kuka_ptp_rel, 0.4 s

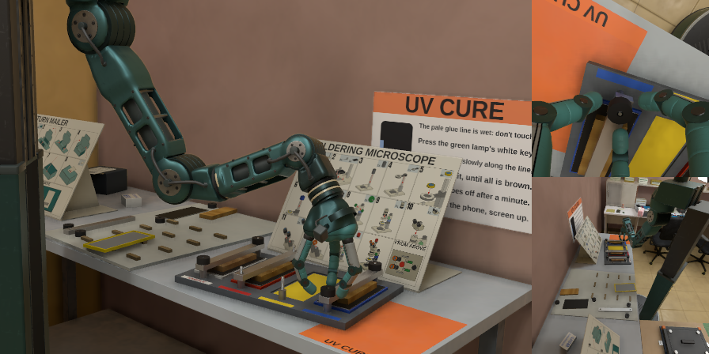R joints 30 26 87 -15 -76 -158, 500 -273 65, 0 0 -100, -60 80 0, 43, tips 0 -30 153, 26 15 152, -26 15 152. Torso joints 682. Base. Camera 237 -1385 467, 13 98 -18, 99 -13 2

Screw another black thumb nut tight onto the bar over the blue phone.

PTP_REL {A1 0.55, A2 -4.02, A3 7.06, A4 0.53, A5 -2.75, A6 -1.27}
GRIP(43.8)
